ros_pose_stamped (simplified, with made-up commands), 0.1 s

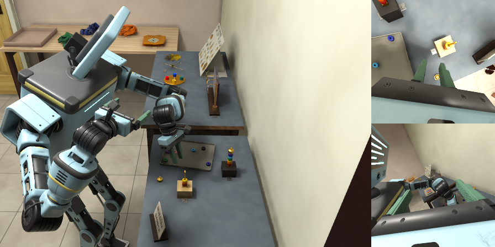R 411 -158 461, 5 100 -7, 99 -5 -14, 110. L 499 23 133, 32 -9 -94, -24 -97 1, 31. Base. Camera 900 -931 1014, -30 77 -56, 93 37 1
right_pose: {position: {x: 0.4113, y: -0.1582, z: 0.4615}, orientation: {x: -0.562, y: -0.467, z: -0.460, w: 0.504}}
right_gripper: {position: 0.1100}
left_pose: {position: {x: 0.4991, y: 0.0229, z: 0.1325}, orientation: {x: 0.978, y: -0.120, z: 0.168, w: 0.025}}
left_gripper: {position: 0.0307}
base: {forward: 0.0000, left: 0.0000, turn_left: 0.000}

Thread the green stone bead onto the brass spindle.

right_pose: {position: {x: 0.4112, y: -0.1582, z: 0.4618}, orientation: {x: -0.562, y: -0.467, z: -0.460, w: 0.504}}
left_pose: {position: {x: 0.4636, y: 0.0570, z: 0.1149}, orientation: {x: 0.986, y: -0.038, z: 0.163, w: 0.009}}
base: {forward: -0.0003, left: 0.0000, turn_left: 0.000}
